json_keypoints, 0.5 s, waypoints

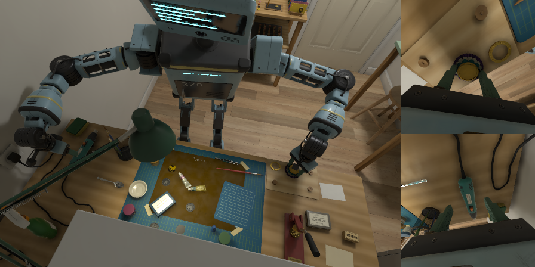R 428 -575 883, -27 5 -96, -19 -98 1, 74. L 391 457 799, 0 -1 -100, -84 -55 1, 53. Base. Camera 880 13 1760, -56 -1 -83, -6 100 3
{"right": {"points": [460.8, -581.0, 998.0, 437.3, -529.3, 882.4, 419.3, -621.2, 882.9]}, "left": {"points": [391.2, 457.7, 919.5, 360.4, 437.0, 799.7, 421.5, 476.9, 799.3]}, "base": [0.0, 0.0, 0.000]}

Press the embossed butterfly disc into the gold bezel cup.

{"left": {"points": [393.7, 416.3, 948.7, 362.9, 398.2, 828.9, 423.5, 433.3, 828.5]}}
